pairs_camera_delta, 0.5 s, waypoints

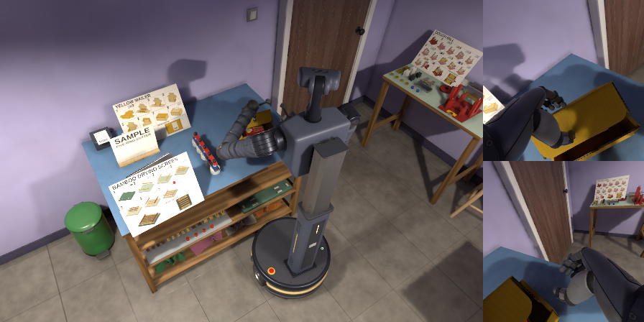R 261 -266 2162, -45 8 89, 77 -47 43, 30, tips 15 24 125, 21 69 125, 3 70 125, -12 69 121, -28 72 109. L 69 -271 2148, 15 59 79, 35 72 -60, 54, tips 15 -15 124, 20 -80 125, 4 -89 126, -12 -90 122, -27 -83 109. Base. Camera 2397, 0 -67 -74

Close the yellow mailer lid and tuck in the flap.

R: position x=-1 y=+0 z=+1 rotation rx=+0.2 ry=+0.1 rz=+0.0 grip=+1 thumb thumb_x=+0 thumb_y=+0 thumb_z=+0 index index_x=+0 index_y=+1 index_z=+0 middle middle_x=+0 middle_y=-1 middle_z=+0 ring ring_x=+0 ring_y=+1 ring_z=+0 little little_x=+0 little_y=+0 little_z=+0 | L: position x=+5 y=+25 z=+9 rotation rx=+13.5 ry=-4.1 rz=+3.8 grip=-20 thumb thumb_x=+2 thumb_y=-7 thumb_z=+0 index index_x=+0 index_y=+5 index_z=+0 middle middle_x=+0 middle_y=+3 middle_z=+0 ring ring_x=+0 ring_y=+2 ring_z=+0 little little_x=+0 little_y=+3 little_z=+0 | base forward=-1 left=+0 turn_left=+0.0
